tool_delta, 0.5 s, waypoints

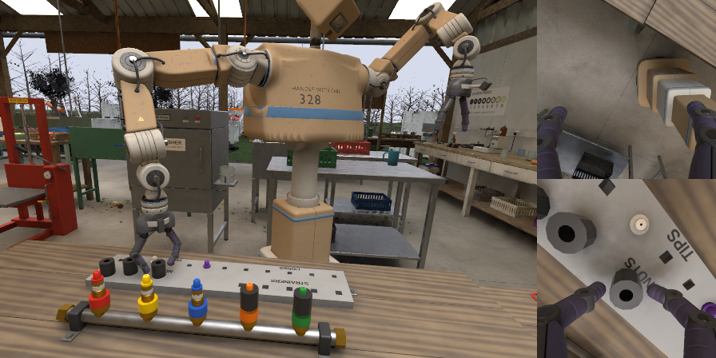R -270 383 632, 0 100 0, 76 0 65, 44, tips 0 -31 145, 0 30 146. L 602 14 903, 0 100 0, -90 0 -44, 126, tips 0 75 146, 0 -74 147. Base. Camera 1275, 1 23 97, 100 -4 0

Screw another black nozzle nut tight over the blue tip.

R500500503500500500486t500507500i500492500 L500500500500500500500 B500500500
